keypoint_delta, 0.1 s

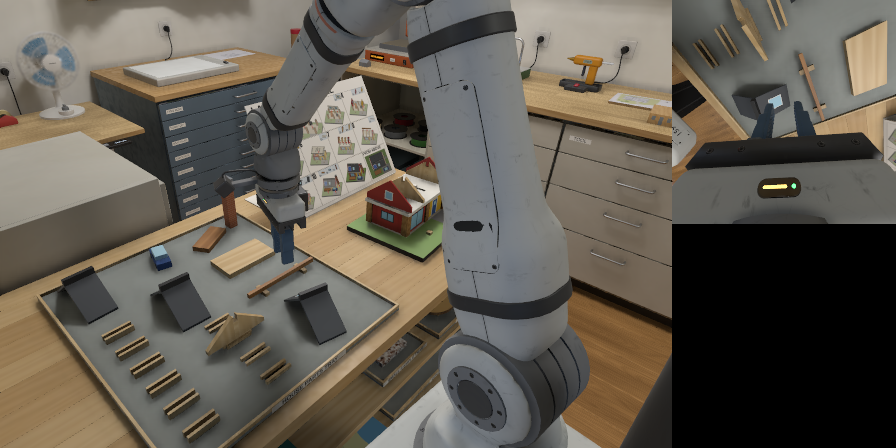R -90 458 659, 0 100 1, -45 -1 89, 28. Base. Camera 585, 0 52 85, 100 -1 0

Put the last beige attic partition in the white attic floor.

R465508458507500497489501497 B500500500
